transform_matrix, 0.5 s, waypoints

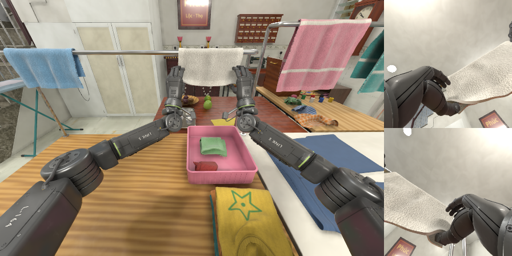R 728 -165 1156, 96 18 20, -19 -4 98, 51, tips 13 7 105, 18 71 106, 4 69 105, -11 70 102, -23 69 92. L 730 37 1155, 96 -18 20, 20 -4 -98, 45, tips 13 -11 104, 17 -68 105, 3 -69 105, -10 -70 102, -22 -68 93. Base. Head 0 32. Camera 145 0 1281, 85 0 -53, 0 -100 0
right matrix: -0.189 -0.192 0.963 0.728 0.982 -0.041 0.185 -0.165 0.004 0.981 0.196 1.156; gripper: 0.051; thumb: 0.013 0.007 0.105; index: 0.018 0.071 0.106; middle: 0.004 0.069 0.105; ring: -0.011 0.070 0.102; little: -0.023 0.069 0.092
left matrix: -0.188 0.196 0.962 0.730 -0.982 -0.042 -0.183 0.037 0.005 -0.980 0.200 1.155; gripper: 0.045; thumb: 0.013 -0.011 0.104; index: 0.017 -0.068 0.105; middle: 0.003 -0.069 0.105; ring: -0.010 -0.070 0.102; little: -0.022 -0.068 0.093
base: 0.000 0.000 0.000
head: 0.001 0.557

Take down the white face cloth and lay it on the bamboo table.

right matrix: -0.189 -0.182 0.965 0.728 0.982 -0.033 0.186 -0.165 -0.002 0.983 0.184 1.149; gripper: 0.035; thumb: 0.013 0.014 0.105; index: 0.018 0.062 0.106; middle: 0.004 0.059 0.105; ring: -0.011 0.060 0.102; little: -0.023 0.062 0.092
left matrix: -0.187 0.186 0.964 0.731 -0.982 -0.042 -0.183 0.037 0.006 -0.982 0.191 1.147; gripper: 0.030; thumb: 0.013 -0.017 0.104; index: 0.017 -0.059 0.105; middle: 0.003 -0.060 0.105; ring: -0.010 -0.060 0.102; little: -0.023 -0.066 0.092
head: 0.001 0.559
